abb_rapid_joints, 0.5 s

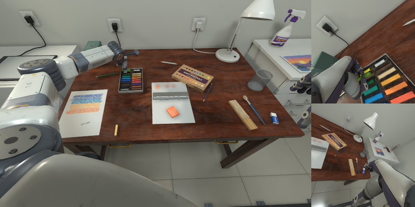R joints 111 53 -80 129 -99 94 -105, 450 -168 1080, 0 0 -100, 100 0 0, 96, tips 15 -12 123, 21 106 124, 4 106 125, -13 107 122, -28 104 102. L joints 65 59 -75 66 52 -52 54, 651 541 780, 0 -1 -100, -82 -57 0, 0, tips 17 -35 106, 19 -55 107, 6 -44 66, -10 -41 60, -22 -40 54. Torso joints 619. Base. Camera 117 36 1324, 55 30 -78, 47 -88 0
T_ROB_R: MoveAbsJ [110.7,53.4,-79.9,129.3,-99.4,93.7,-105.2], vmax, fine, tool0;
T_ROB_R: g_MoveTo 96.0;
T_ROB_R: Set_thumb [15.0,-12.0,123.1];
T_ROB_R: Set_index [21.1,105.6,124.2];
T_ROB_R: Set_middle [4.0,106.3,125.3];
T_ROB_R: Set_ring [-12.5,106.7,121.6];
T_ROB_R: Set_little [-28.1,104.4,102.2];
T_ROB_L: MoveAbsJ [64.6,59.5,-75.0,66.2,52.2,-52.4,53.5], vmax, fine, tool0;
T_ROB_L: g_MoveTo 0.0;
T_ROB_L: Set_thumb [17.3,-35.0,105.9];
T_ROB_L: Set_index [18.7,-55.5,107.4];
T_ROB_L: Set_middle [6.0,-43.7,66.3];
T_ROB_L: Set_ring [-9.8,-41.1,59.5];
T_ROB_L: Set_little [-21.6,-40.3,53.9];
Set_torso [618.9];
Set_base [0.0,0.0,0.0];

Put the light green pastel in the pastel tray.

T_ROB_L: MoveAbsJ [64.2,58.3,-75.2,64.6,51.4,-52.4,54.3], vmax, fine, tool0;
T_ROB_L: Set_thumb [17.6,-37.9,104.6];
T_ROB_L: Set_index [18.7,-53.2,106.2];
T_ROB_L: Set_middle [6.0,-43.7,66.2];
T_ROB_L: Set_ring [-9.8,-41.2,59.5];
T_ROB_L: Set_little [-21.4,-40.4,53.8];
Set_base [0.1,-0.1,0.0];
